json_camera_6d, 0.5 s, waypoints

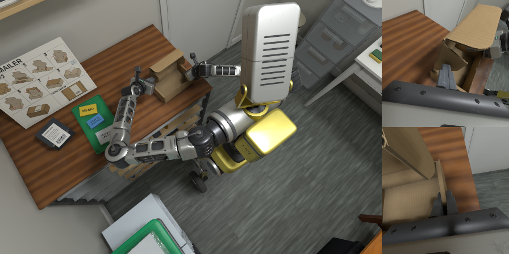R -28 -319 1203, -48 -18 86, 73 -63 28, 9. L -203 -245 1066, 29 -46 84, 92 39 -10, 0. Base. Camera 1921, 5 -35 -94
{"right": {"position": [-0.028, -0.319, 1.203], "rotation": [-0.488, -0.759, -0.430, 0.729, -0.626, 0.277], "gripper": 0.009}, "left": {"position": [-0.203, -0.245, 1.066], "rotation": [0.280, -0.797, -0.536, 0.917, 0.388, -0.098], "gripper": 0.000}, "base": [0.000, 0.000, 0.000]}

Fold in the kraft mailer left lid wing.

{"right": {"position": [-0.028, -0.318, 1.206], "rotation": [-0.489, -0.758, -0.431, 0.730, -0.626, 0.273], "gripper": 0.000}, "left": {"position": [-0.178, -0.278, 1.081], "rotation": [0.113, -0.740, -0.662, 0.987, 0.161, -0.011], "gripper": 0.000}, "base": [0.000, 0.000, 0.000]}
